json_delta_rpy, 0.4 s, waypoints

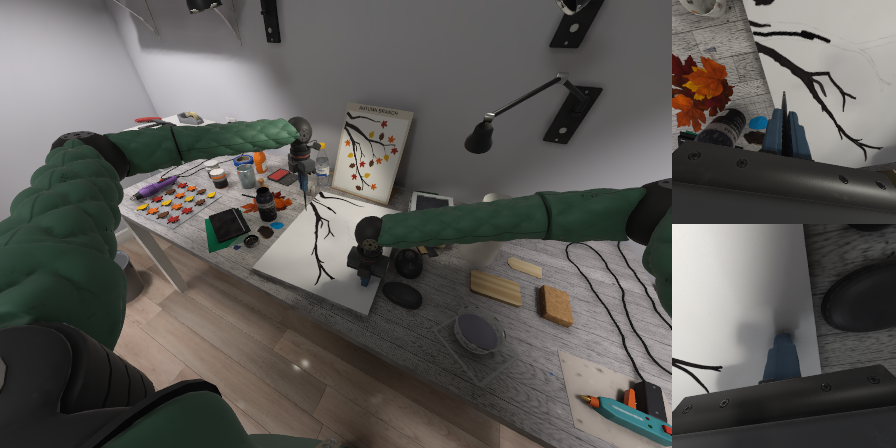R 576 103 789, 0 0 -100, -6 -100 0, 0. L 812 420 923, 0 1 -100, -50 -87 -1, 7. Base. Head 21 41. Camera 142 35 1405, 70 27 -66, 35 -93 0

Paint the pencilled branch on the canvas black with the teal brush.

{"right": {"position": {"x": 0.1, "y": -0.2, "z": -3.2}}, "left": {"position": {"x": -83.1, "y": 55.7, "z": -5.9}, "rotation": {"roll": -0.2, "pitch": 0.1, "yaw": 0.9}, "grip": 0.00}}
